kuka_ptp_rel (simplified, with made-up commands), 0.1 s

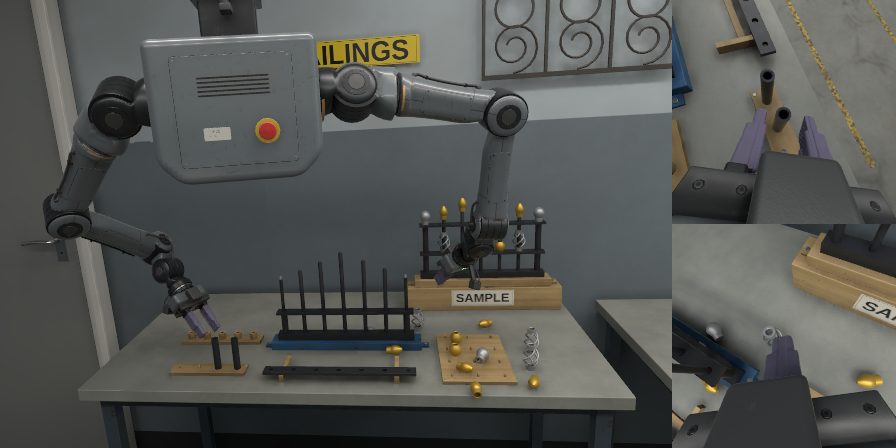R joints -25 84 -53 92 29 13 67, 281 -515 938, 66 29 -69, 41 -91 0, 0. L joints 27 40 -68 80 -72 5 -21, 231 158 882, -49 -51 -70, -72 70 0, 38. Torso joints 638. Base. Camera -1088 -66 1468, 97 -11 -24, -12 -99 -6

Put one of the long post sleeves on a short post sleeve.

R: GRIP(0.1)
